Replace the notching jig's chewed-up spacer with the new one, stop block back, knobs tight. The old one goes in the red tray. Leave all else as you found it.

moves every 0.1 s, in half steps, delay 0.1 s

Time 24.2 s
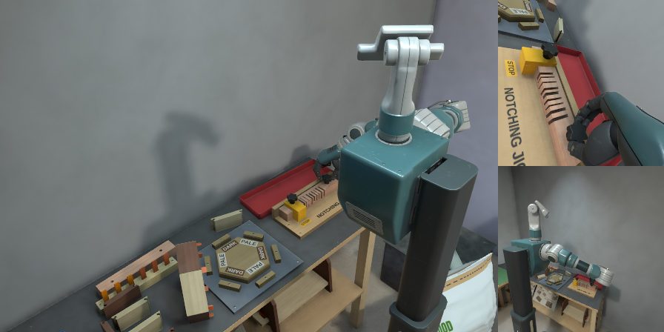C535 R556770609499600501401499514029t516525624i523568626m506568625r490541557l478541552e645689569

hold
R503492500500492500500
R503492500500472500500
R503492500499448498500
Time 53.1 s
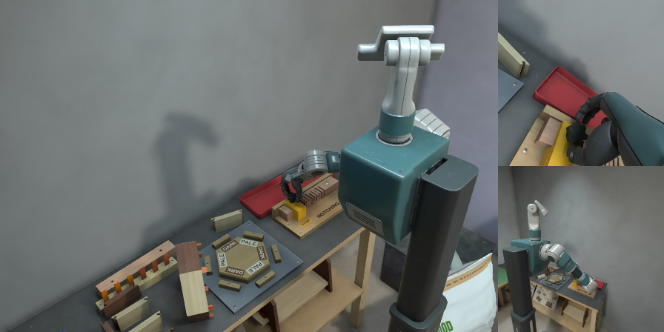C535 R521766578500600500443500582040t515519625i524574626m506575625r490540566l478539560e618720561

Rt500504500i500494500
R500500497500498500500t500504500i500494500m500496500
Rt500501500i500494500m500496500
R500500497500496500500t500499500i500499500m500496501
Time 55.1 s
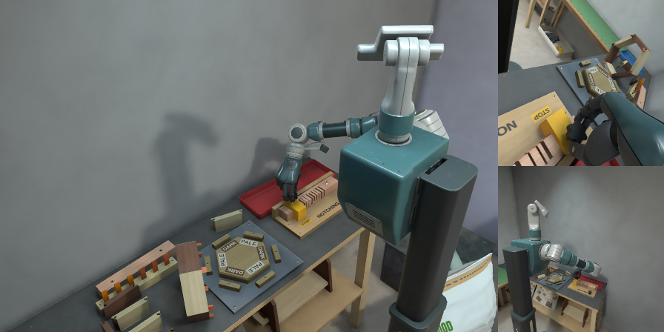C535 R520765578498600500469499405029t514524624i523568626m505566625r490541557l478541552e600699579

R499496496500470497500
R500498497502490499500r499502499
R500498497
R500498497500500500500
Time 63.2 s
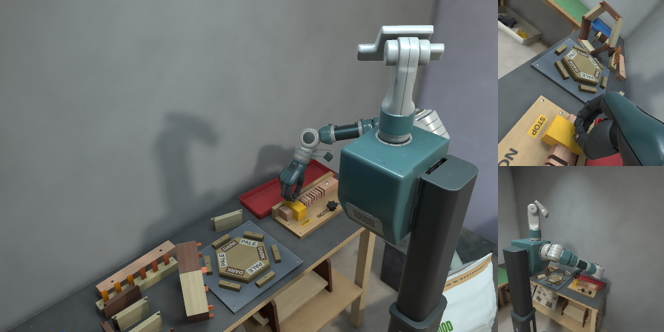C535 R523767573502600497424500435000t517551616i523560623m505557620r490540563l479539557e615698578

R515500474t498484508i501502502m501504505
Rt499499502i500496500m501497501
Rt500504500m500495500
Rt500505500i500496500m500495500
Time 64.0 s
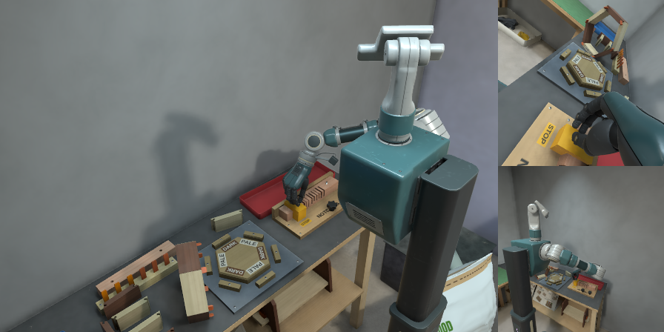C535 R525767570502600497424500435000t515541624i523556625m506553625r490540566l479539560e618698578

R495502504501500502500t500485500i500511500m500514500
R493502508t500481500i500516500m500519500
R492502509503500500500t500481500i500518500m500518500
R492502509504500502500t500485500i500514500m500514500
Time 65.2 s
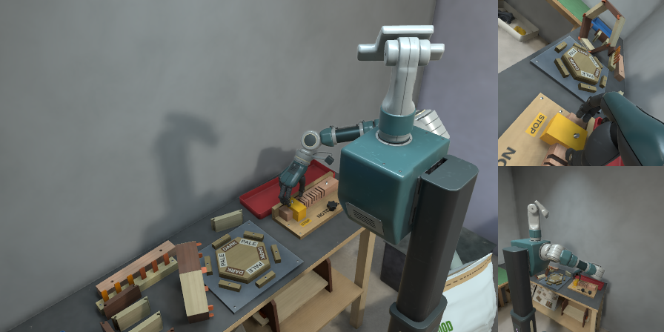C535 R521769577499600500424499435052t515513624i523580625m506580625r490540566l479539560e614700578

R499518496
R499518496
R500518497
R500516497
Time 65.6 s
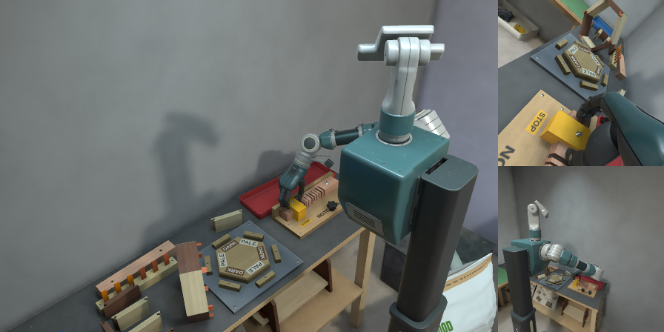C535 R521773577499600500424499435052t515513624i523580625m506580625r490540566l479539560e613702577

hold
hold
hold
R502498496502502499500t500506500i500495500m500495500
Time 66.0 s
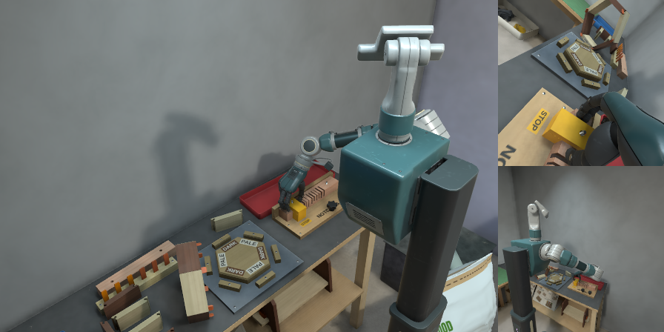C535 R521775577499600500424499435052t515513624i523580625m506580625r490540566l479539560e613703577

hold
R501498494t500506500i500495500m500495500
Rt500504500i500495500m500495500
Rt500504500i500495500m500495500
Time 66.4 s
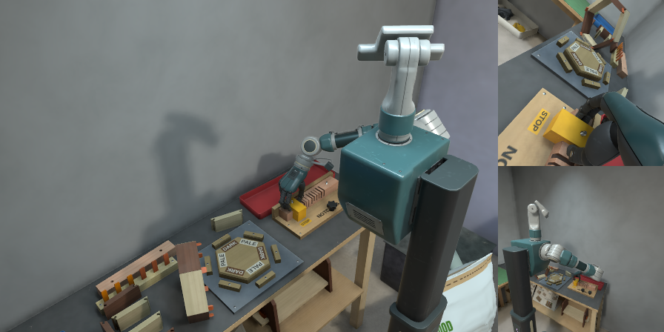C535 R521774576499600501423500436039t515519625i524573625m506573626r490540566l479539560e613702577

Rt500499500i500499500m500498500
Rt501515497i499494499m500494498r500500499l500500499
Rt503532490i499486496m499487495r500500497l500500497
Rt504543483i498480494m499481492l501500497
Ri498480494m499480492r500500497
Rt504541483i498478494m499478492r500500497l501501498
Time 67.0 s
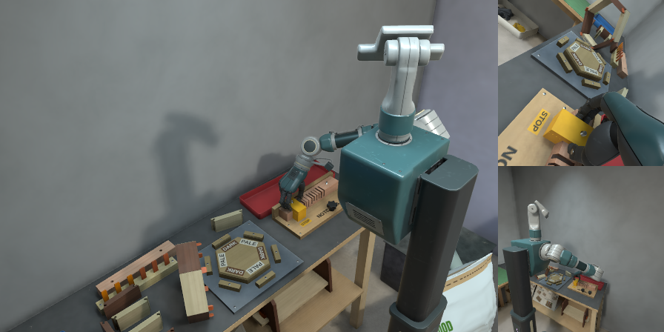C535 R521775576499600501423500436035t515522624i523572625m506572625r490540563l479539557e613702577

Rl501500498
R499494498498500497500r500500497l500500498
R499490498495500494500l500500498
R499482498495500494500r500501497l500500498
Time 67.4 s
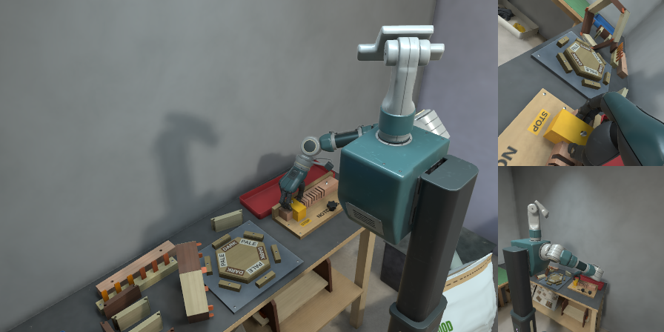C535 R521774576501600499423500436035t515522624i524572625m506572625r490540560l479540554e612702577

R500478497496500495500
R499474498r500501498l500501498
R499474498
R500474497
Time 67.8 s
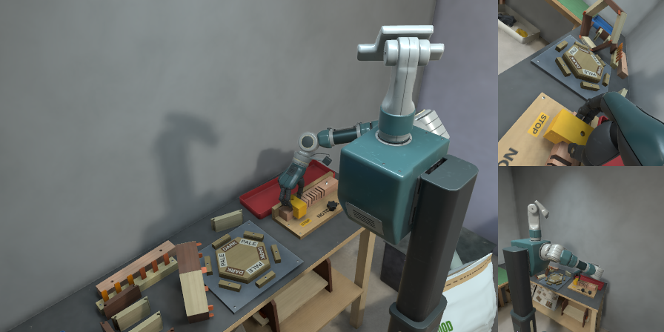C535 R521769576503600497423501436035t515522624i524572625m506572625r490541557l478541552e612700578

R500476497r499501499l500501499
R500484497
hold
Rr500502499
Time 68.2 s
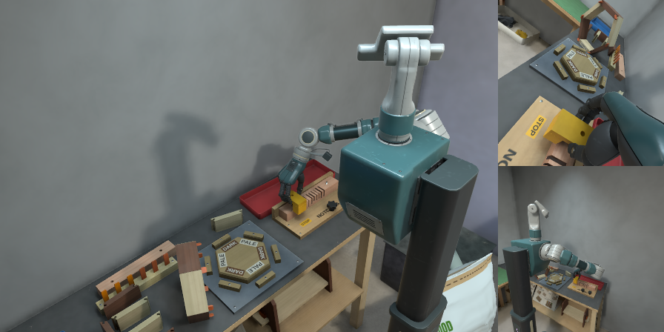C535 R521766576503600497423501436035t515522624i524572625m506572625r490543556l478542551e613699578

hold
R501500494
R506500485497500500500
R515502474494500499500
R528504451e529496496
R538506431e542492493
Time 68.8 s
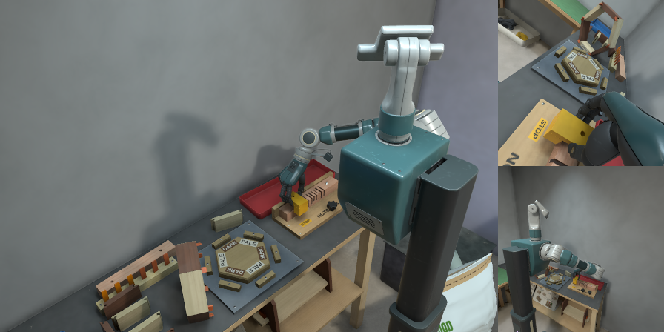C535 R523766573504600495423499436035t515522624i524572625m506572625r490543556l478542551e616699578

R542510423e546494491
R539518428e537500490
R526534451
R512546473
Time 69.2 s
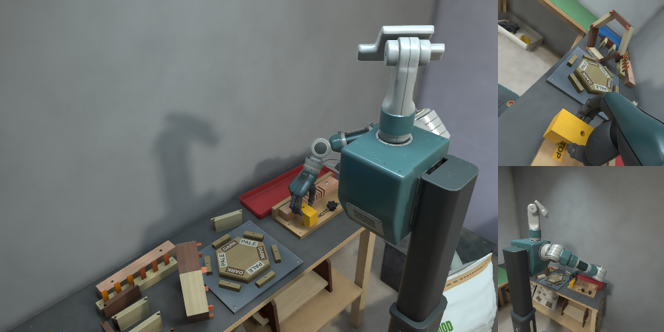C535 R531770559504600495423500436035t515522624i524572625m506572625r490543556l478542551e624699576

R503546490
R498536497
R496522501
R498514501
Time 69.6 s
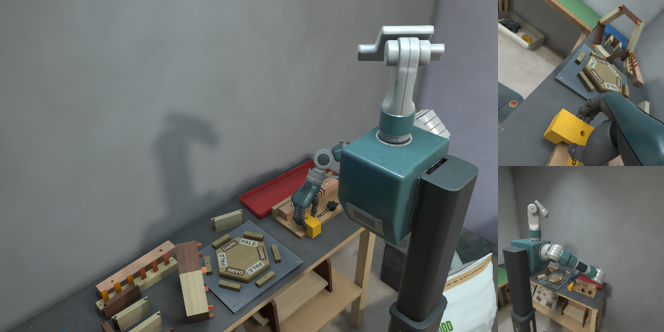C535 R532778557504600495423499436035t515522624i524572625m506572625r490543556l478542551e622703574

R497506500
hold
hold
hold
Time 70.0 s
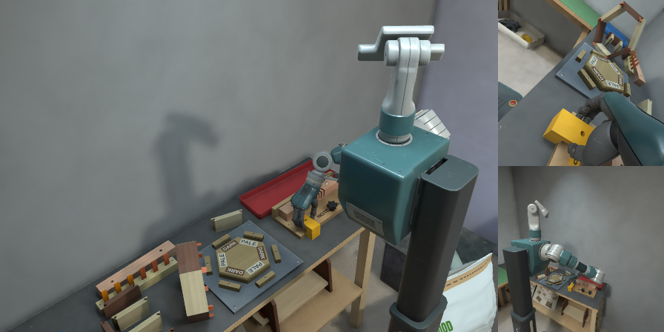C535 R532780558504600495423499436035t515522624i524572625m506572625r490543556l478542551e622703574

R500498497503500500500
R500498497504502502500
hold
R500500497501500502500
hold
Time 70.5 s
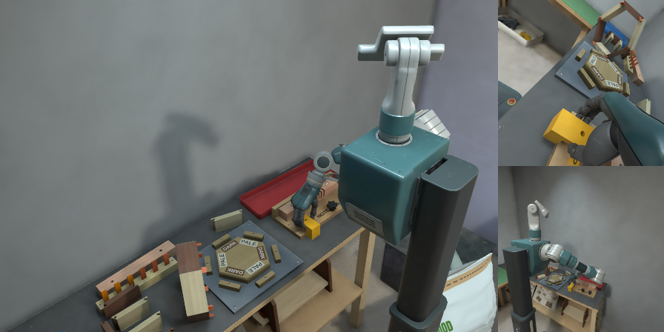C535 R532780558503600496423500436035t515522624i524572625m506572625r490543556l478542551e622703574

hold
Rt503532489i498483495m500484494
Rt501511498i499494499m500494499
Rt500499500i500501500m500501500
Rt500499500
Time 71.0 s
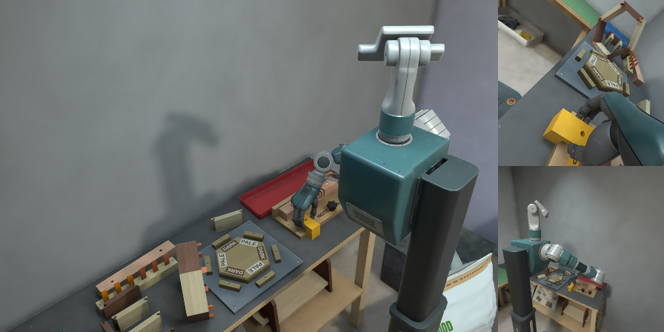C535 R531780558502600496423500436039t515520624i523573625m506573626r490543556l478542551e622703574

Rt500499500i500502500m500502500
Rt500499500i500502500m500502500
Rt500494500i500506500m500505500r500499501l500499501
R500496497t500489500i500510500m500510500r500499502l500500503
R500482497t500491500i500508500m500508500r500498506l500499503
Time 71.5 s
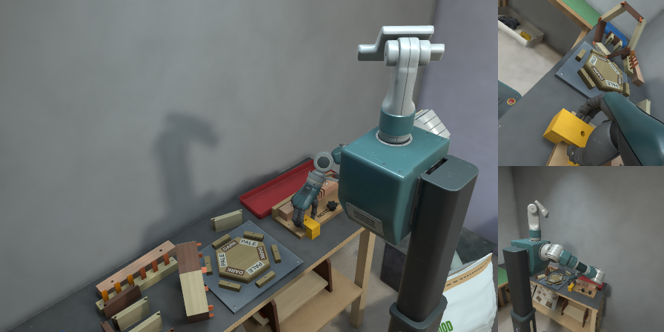C535 R532780558503600496423500436047t515516624i524578625m506578626r490543556l478541552e622703574

R500466500t500496500i500503500m500504500r500499504l501497504
R505446506r500498506l501498505
R508434511r500499505l500500503
R511432514498500501500l500501503
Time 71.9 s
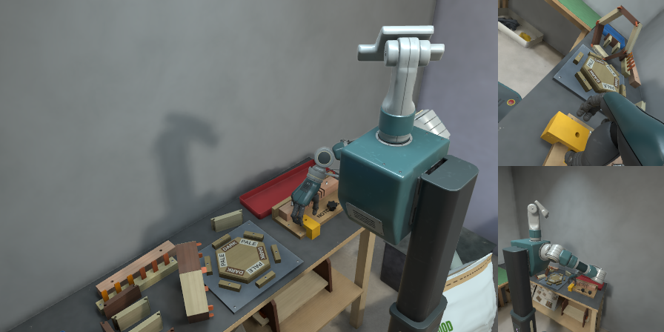C535 R532772559502600497423500436059t515510624i524583625m506584626r490540563l478539557e625698576

R510438513r500500502l501500502
R506462508l501500501
Rl501500501
hold
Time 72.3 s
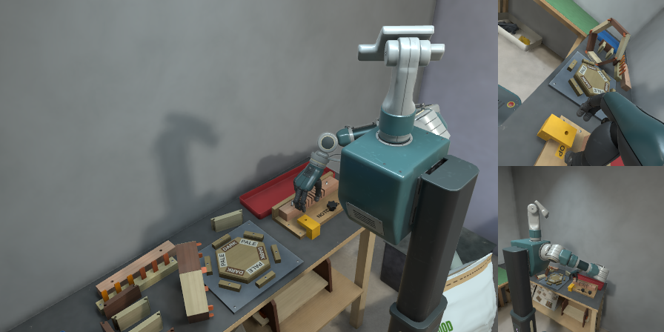C535 R534761561502600496423499436058t515510624i524583625m506583626r490540566l479539559e628694576

hold
hold
Rt500498501i499504501m500495498
Rt500491501i497511501m499481489
Rt500484500i494518500m499464468
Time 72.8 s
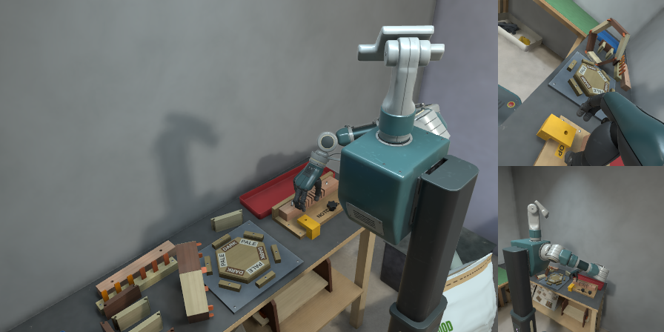C535 R534762561502600496423499436059t515509625i523586626m506580624r490540566l479539560e628695576

Rt501482498i494517497m500467460
Rt501487497i495511497m501482463
Rt500493498
hold
